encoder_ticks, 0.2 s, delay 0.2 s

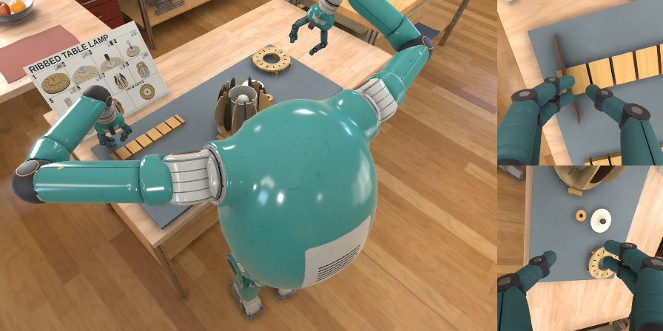R joints 46 80 -5 114 96 -98 11, 428 -333 297, 26 22 -94, 81 48 33, 59, tips 0 -39 146, 12 38 147, -12 37 147. L joints 56 78 -51 106 75 -74 131, 484 354 102, 22 0 -98, -2 -100 -1, 13, tips 0 16 146, 12 -15 147, -12 -14 147. Torso joints 474. Base. Camera -346 323 953, 50 -30 -81, -48 -88 2
2567,2958,1994,3341,3139,929,2173,59,0,-39,146,12,38,147,-12,37,147,2691,2932,1470,3251,2901,1201,3534,13,0,16,146,12,-15,147,-12,-14,147,474,0,0,2048

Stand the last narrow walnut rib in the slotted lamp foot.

2564,2957,1994,3341,3139,930,2172,60,0,-39,146,12,38,147,-12,38,147,2742,2859,1423,3111,2956,1067,3647,13,0,15,146,12,-15,147,-12,-15,147,474,0,0,2048
